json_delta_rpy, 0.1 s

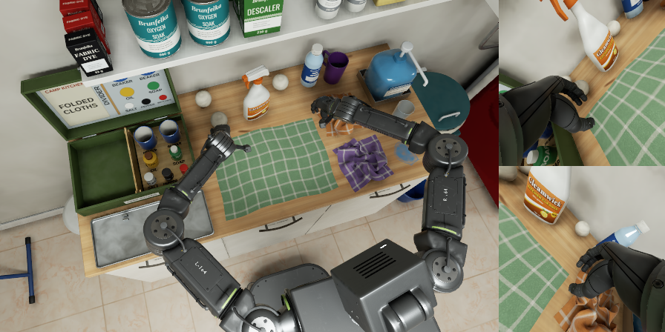R 662 -204 992, 0 0 -100, 99 13 0, 32, tips 13 17 105, 20 62 105, 6 61 105, -8 34 56, -18 33 50. L 643 146 1015, 0 -1 -100, -98 19 0, 32, tips 13 -17 104, 20 -62 105, 6 -62 105, -8 -34 56, -17 -33 50. Base. Camera 138 225 2077, 35 -11 -93, -29 -96 1

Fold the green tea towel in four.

{"right": {"position": {"x": 3.5, "y": 2.3, "z": -9.0}, "rotation": {"roll": 0.1, "pitch": 0.0, "yaw": -0.3}, "grip": 0.41}, "left": {"position": {"x": 7.2, "y": 9.4, "z": -11.2}, "rotation": {"roll": -0.1, "pitch": 0.0, "yaw": 1.4}, "grip": 0.41}}
